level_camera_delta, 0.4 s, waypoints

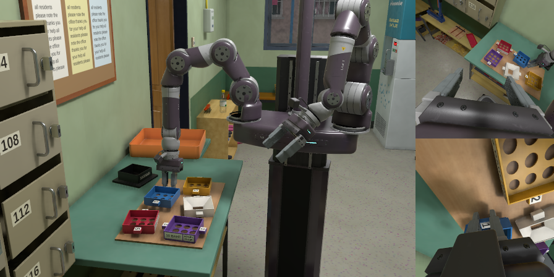R -155 672 1462, -5 98 -17, 96 0 -27, 24. L 199 406 1151, -73 67 -13, -24 -8 97, 94. Base. Camera 1515, 0 30 95, 100 0 0

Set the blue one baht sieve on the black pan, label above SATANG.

R500471500500500500490 L500500500500500500500
